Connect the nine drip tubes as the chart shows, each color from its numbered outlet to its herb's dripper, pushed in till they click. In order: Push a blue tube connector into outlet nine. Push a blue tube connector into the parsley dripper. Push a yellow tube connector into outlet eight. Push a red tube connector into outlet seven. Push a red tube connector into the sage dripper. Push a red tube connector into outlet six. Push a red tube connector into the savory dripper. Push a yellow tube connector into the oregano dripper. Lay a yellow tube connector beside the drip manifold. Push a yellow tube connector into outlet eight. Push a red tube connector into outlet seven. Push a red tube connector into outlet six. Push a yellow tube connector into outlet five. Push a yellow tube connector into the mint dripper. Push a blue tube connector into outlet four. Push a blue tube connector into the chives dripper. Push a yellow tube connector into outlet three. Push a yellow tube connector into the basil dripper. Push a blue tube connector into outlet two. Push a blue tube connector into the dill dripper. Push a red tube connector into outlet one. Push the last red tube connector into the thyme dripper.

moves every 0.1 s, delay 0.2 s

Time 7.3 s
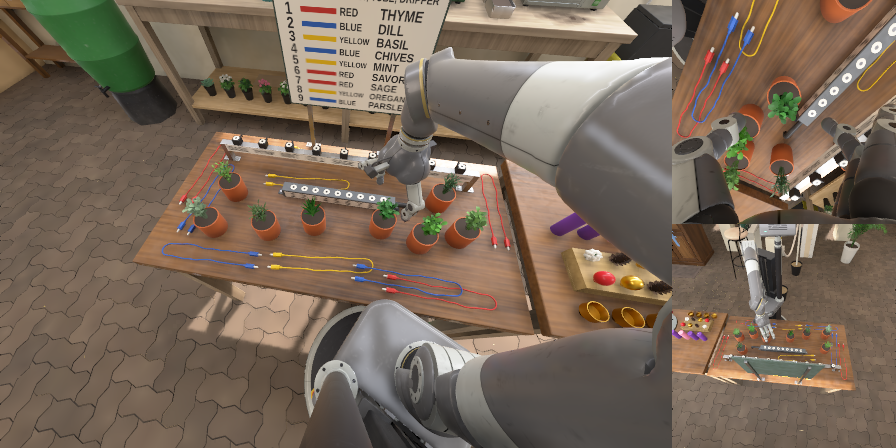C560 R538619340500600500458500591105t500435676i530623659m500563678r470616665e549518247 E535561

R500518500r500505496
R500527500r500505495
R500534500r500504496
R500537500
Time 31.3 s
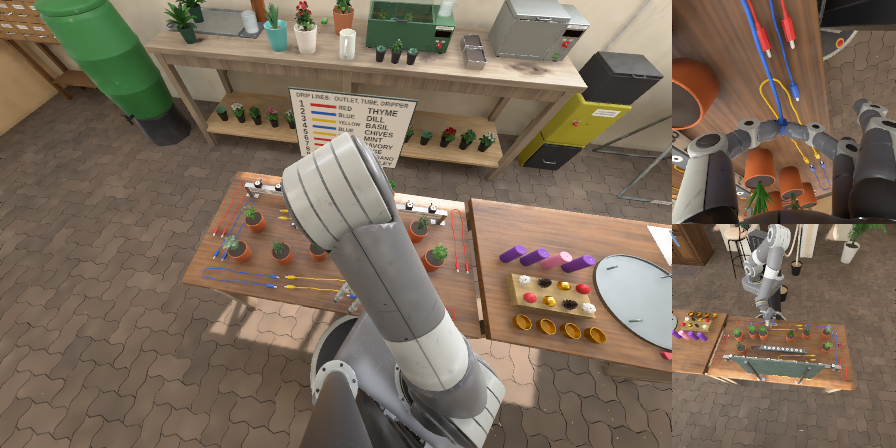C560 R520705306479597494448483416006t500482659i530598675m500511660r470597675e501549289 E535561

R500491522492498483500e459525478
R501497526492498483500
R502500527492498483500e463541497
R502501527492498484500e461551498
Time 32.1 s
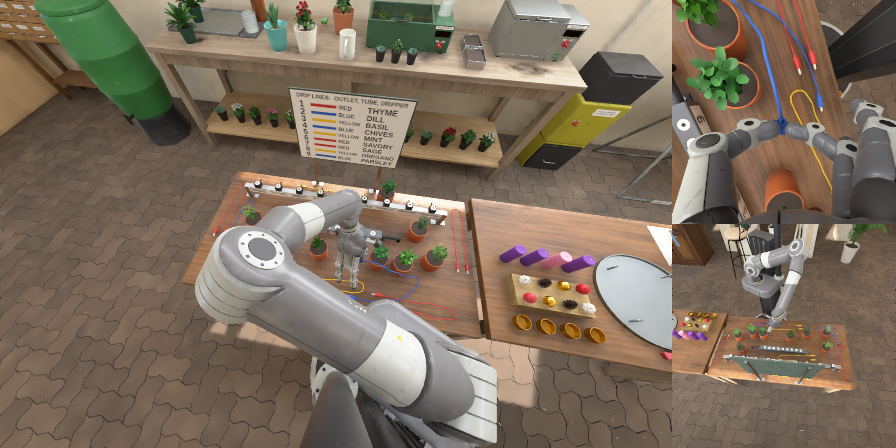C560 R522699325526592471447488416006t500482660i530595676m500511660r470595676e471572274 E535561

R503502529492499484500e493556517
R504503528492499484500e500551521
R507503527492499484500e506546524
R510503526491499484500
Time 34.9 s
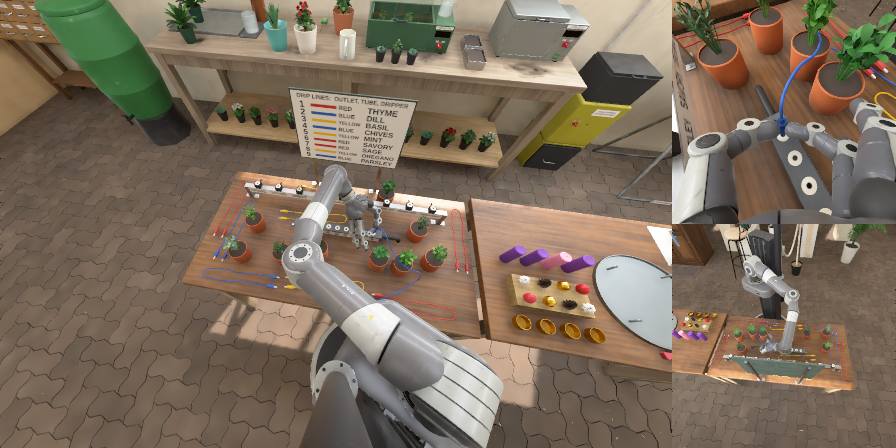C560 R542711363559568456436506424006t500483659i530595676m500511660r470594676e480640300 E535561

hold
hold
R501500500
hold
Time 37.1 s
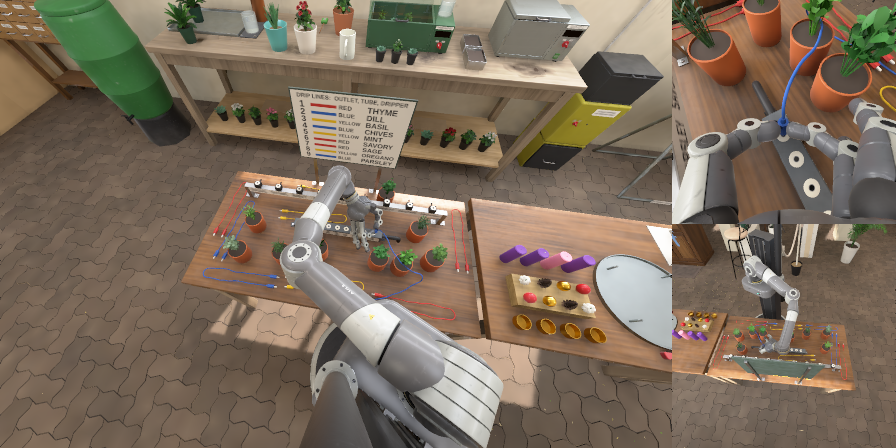C560 R542713363556571457435506424006t500484658i530593676m500513661r470593677e479639300 E535561

R497501503i500505498m500495497r500506498e502506499
R498501502t500502499i500508496r500508496
Rt500501499i500510495r500509495
Ri500510495r500509495
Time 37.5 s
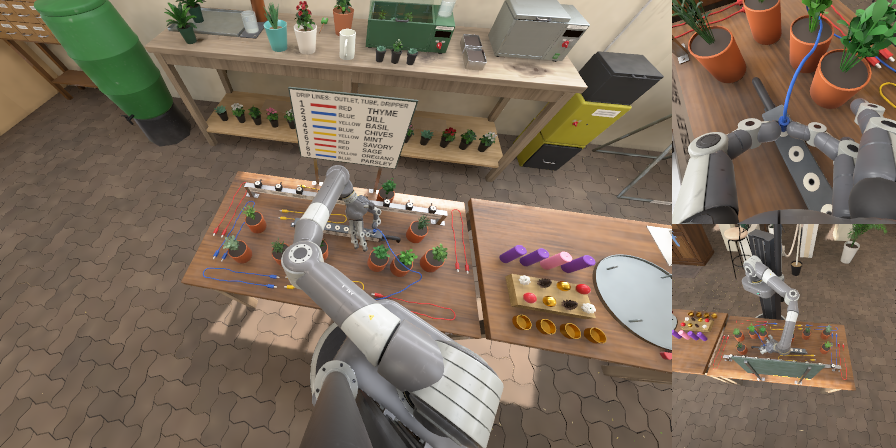C560 R541714364556571457435506424006t500484657i530596675m500514662r470597675e480641300 E535561

Rt500501500i500509495m500496498r500508495
Ri500507496r500507496
Rt500503499i500506496m500494497r500506496
Rt500507496i500503498m500487492r500503498
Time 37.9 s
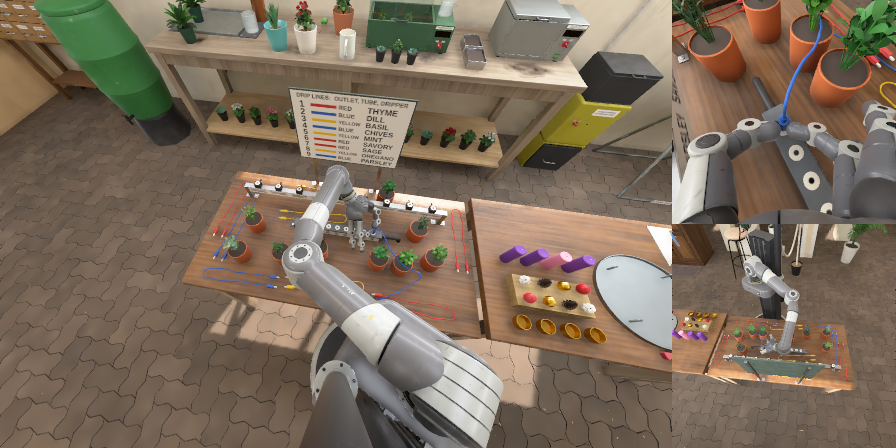C560 R540714364556571457435506424006t500483658i530608669m500513661r470607669e480641300 E535561

Rt500512493i500498501m500479487r500498501
Rt500515491i500492505m500475483r500493504
Ri500492505r500492505
Rt500516490i500492505m500474482r500493504
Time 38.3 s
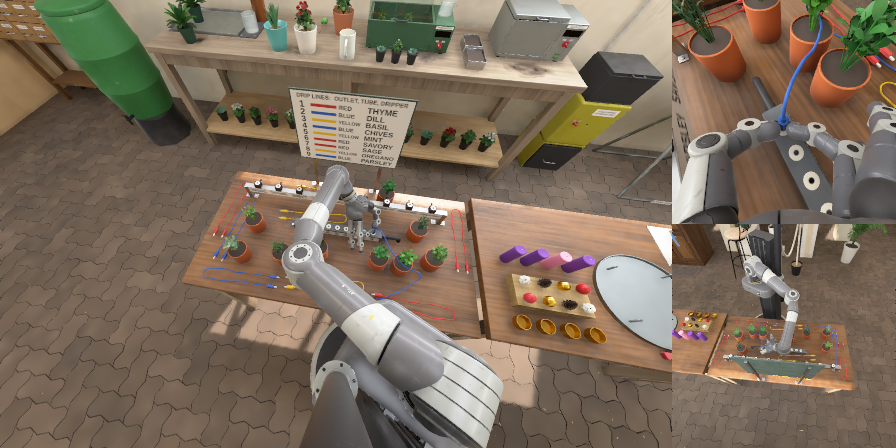C560 R540714364556571457435506424006t500483658i530610668m500513661r470610668e480641300 E535561

Rt500513493i500492504m500479486r500492504
Rt500509495i500491504m500484490r500491504
R500500500t500507496i500492504m500486492r500493504
R499500501r500495503
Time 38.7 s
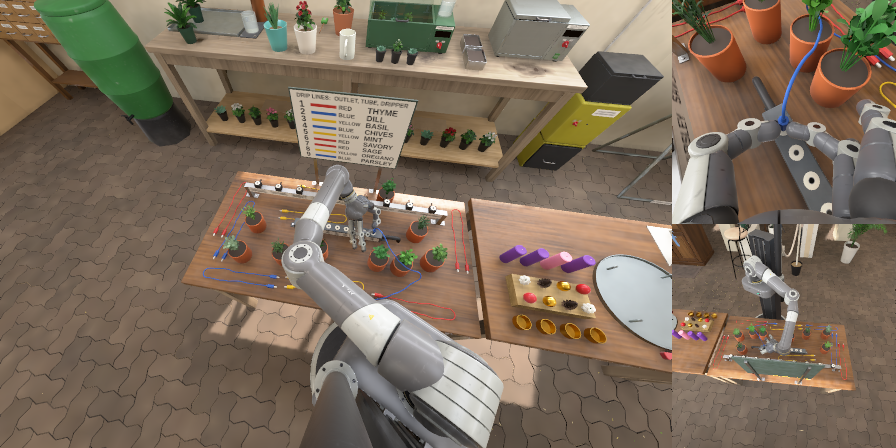C560 R540714364556571457435506424006t500484658i530598674m500513662r470599674e480641300 E535561

R499502501
R500504501e502498504
R500507501t500509495m500484490e502498503
R500509500t500510494i500501499m500481488
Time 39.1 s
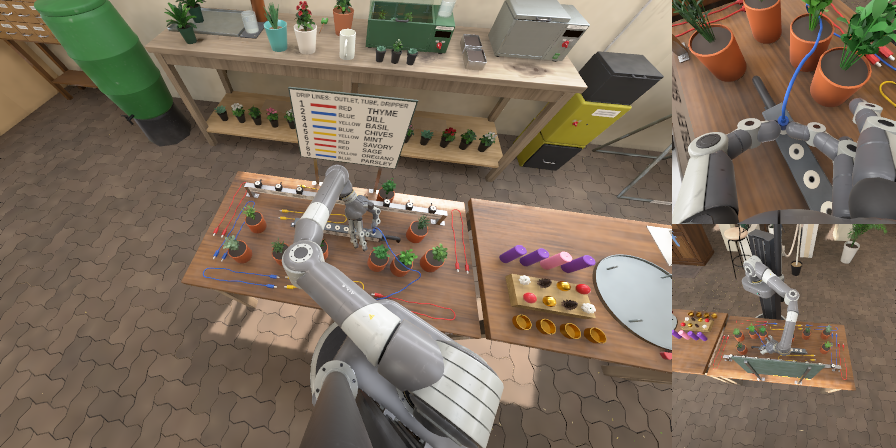C560 R540714364556571457435506424006t500484658i530594677m500513661r470594676e480641300 E535561

R500508499t500512493m500479487
R500507499t500514492m500478486
Rt500516490m500476485
Rt500517489m500476484
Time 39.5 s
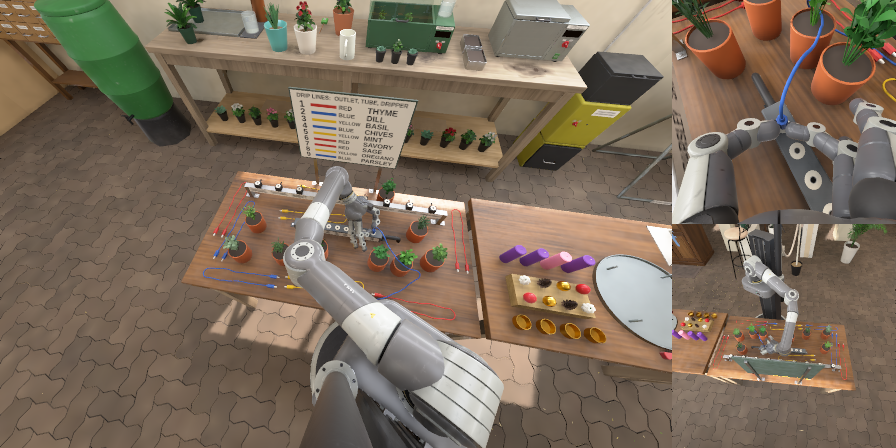C560 R540716364557571457435506424006t500483659i530594676m500512660r470594677e481640301 E535561

R501501499m500477485
R501498499
hold
R500498500
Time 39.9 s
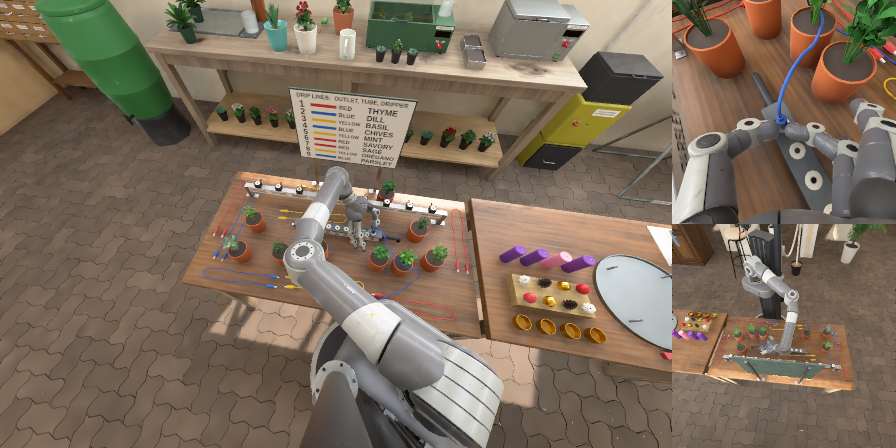C561 R540716364556571457435506424005t500482660i530595676m500511659r470594677e481640301 E535561

hold
hold
Rt500514491m500482490
Rt500505497m500494497
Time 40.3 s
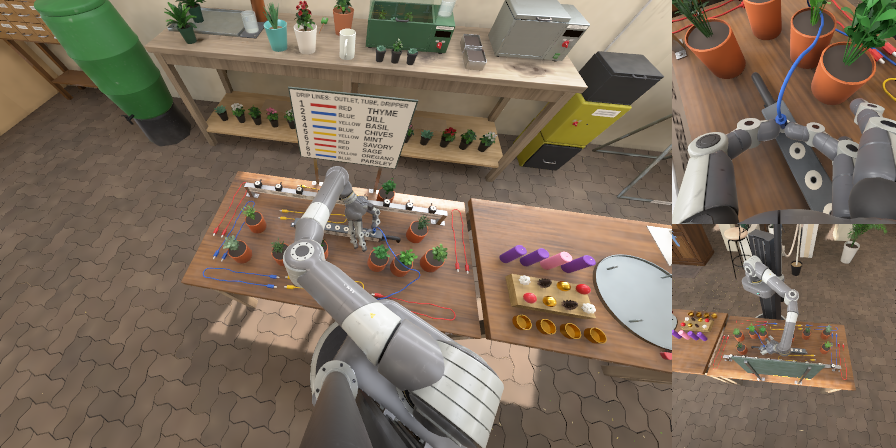C561 R540716364556571457435506424005t500482660i530595676m500511659r470594677e481640301 E535561

Rt500499500m500501500
Rt500498500m500502500
Rt500496500m500504500
Rt500495500i500502499m500505500r500502499
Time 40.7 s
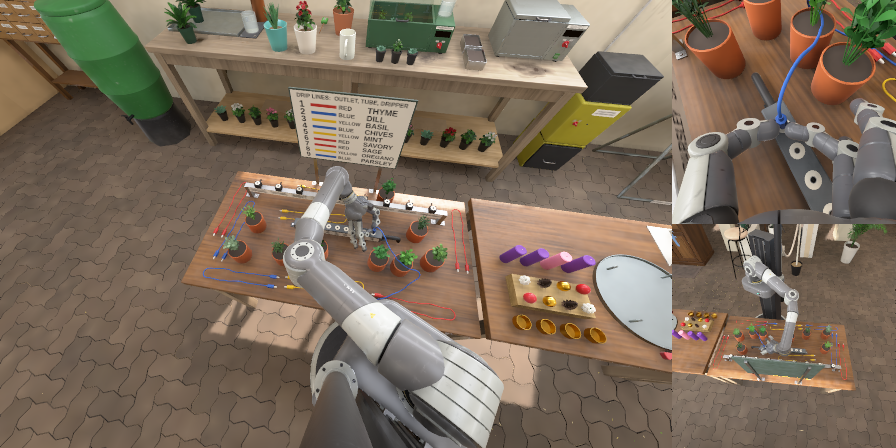C561 R540716364556571457435506424006t500482660i530595676m500512660r470594677e481640301 E535561

Rt500492499i500515492m500509500r500515492
Rt500495498i500520489m500508500r500520489
Ri500517490r500522486
Ri500514490r500516489
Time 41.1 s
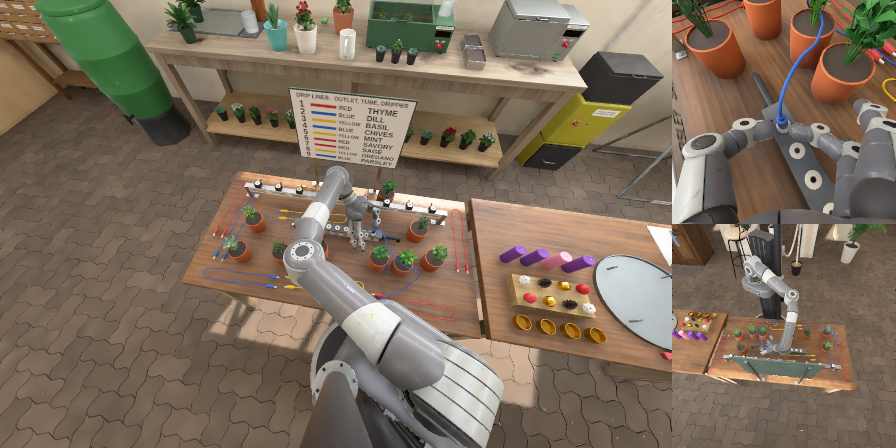C561 R540716364556571457435506424019t500476659i530602672m500518660r470602673e481640301 E535561

Ri500511491r500511491
Rt500501500i500509493r500507495
Rt500501500
R501499500i500503498r500504497
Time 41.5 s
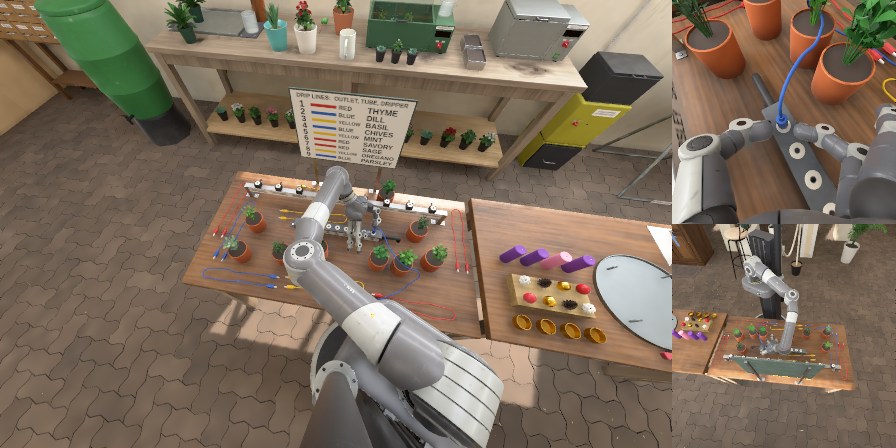C561 R540716364556571457435506424024t500475658i530620660m500522660r470622660e481640301 E535561

R501498500r500502498
R500497499
hold
R500499500r500503497
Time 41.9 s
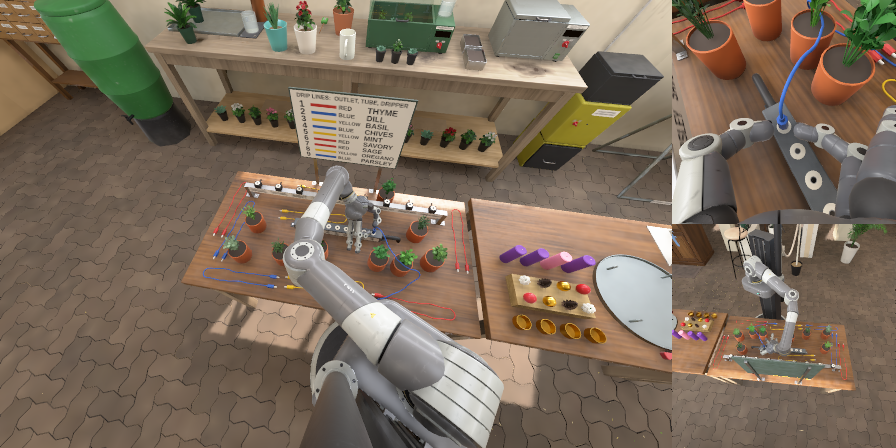C561 R540715364556571457435506424024t500475658i530625657m500522660r470624658e481640301 E535561

hold
hold
hold
R502500499
R503501498
